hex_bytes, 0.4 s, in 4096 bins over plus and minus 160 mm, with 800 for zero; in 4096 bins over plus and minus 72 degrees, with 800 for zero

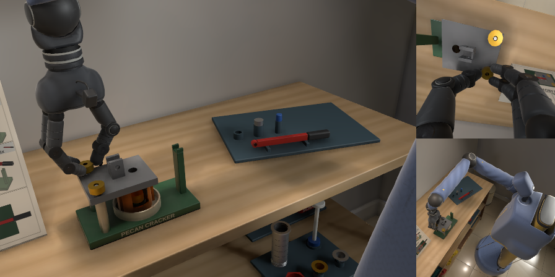R -239 353 615, 0 100 0, -79 0 -61, 15, tips 0 -19 175, 15 19 177, -15 18 177. Camera 481, -2 46 89, 100 4 0

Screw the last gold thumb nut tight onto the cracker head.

8067FD7FF8017FE949FFF800800800800800800800800800
